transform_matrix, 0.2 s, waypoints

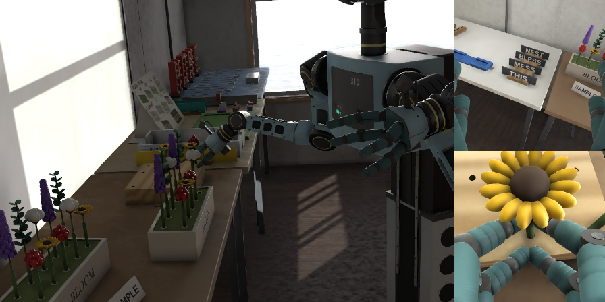R 338 -677 94, 64 -40 -66, -53 -85 1, 2, tips 19 -9 131, 19 10 131, -19 5 130, -19 -5 130. L 375 428 437, 96 -14 -23, -11 -99 13, 112, tips 19 66 131, 19 -66 131, -19 -66 131, -19 66 131. Base. Camera 900 1300 752, -31 -90 -29, -94 35 -8
right matrix: 0.560 -0.525 0.641 0.338 -0.341 -0.851 -0.399 -0.677 0.755 0.005 -0.656 0.094; gripper: 0.002; thumb: 0.019 -0.009 0.131; index: 0.019 0.010 0.131; middle: -0.019 0.005 0.130; ring: -0.019 -0.005 0.130
left matrix: 0.244 -0.112 0.963 0.375 0.098 -0.985 -0.139 0.428 0.965 0.129 -0.230 0.437; gripper: 0.112; thumb: 0.019 0.066 0.131; index: 0.019 -0.066 0.131; middle: -0.019 -0.066 0.131; ring: -0.019 0.066 0.131
base: 0.000 0.000 0.000

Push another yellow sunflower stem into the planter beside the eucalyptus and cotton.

right matrix: 0.562 -0.515 0.647 0.338 -0.331 -0.857 -0.394 -0.677 0.758 0.007 -0.652 0.114; gripper: 0.000; thumb: 0.019 0.009 0.122; index: 0.019 -0.017 0.116; middle: -0.019 -0.016 0.116; ring: -0.019 0.016 0.116
left matrix: 0.244 -0.112 0.963 0.375 0.098 -0.985 -0.140 0.428 0.965 0.129 -0.229 0.437
